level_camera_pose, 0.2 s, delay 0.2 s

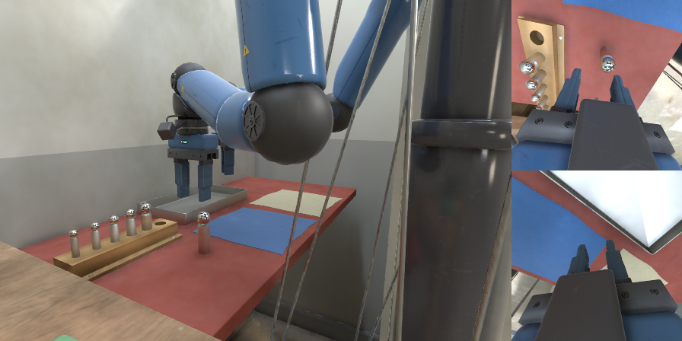R -85 150 885, 0 100 0, -29 0 96, 29. L -128 151 598, -1 100 0, 87 0 -49, 47. Base. Camera 1082, 0 17 99, 100 -1 0
R479537471500600500471500596029 L468538400499600500587500451047 B500500500

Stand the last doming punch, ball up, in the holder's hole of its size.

L473539399500600500587500452047
